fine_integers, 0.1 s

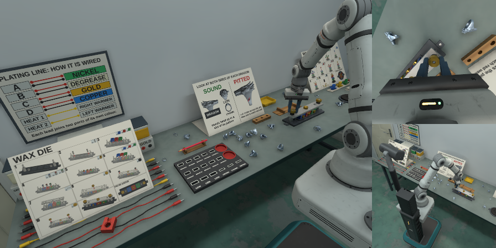R 454 -262 84, 0 0 -100, 75 66 0, 27. Base. Camera -67 761 670, 72 -44 -53, -57 -82 -9
45401,-26240,8355,12935,28603,-12,2695,0,0,0

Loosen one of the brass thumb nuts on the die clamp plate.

45415,-26236,8311,12938,28582,-21,4195,15,-1,1
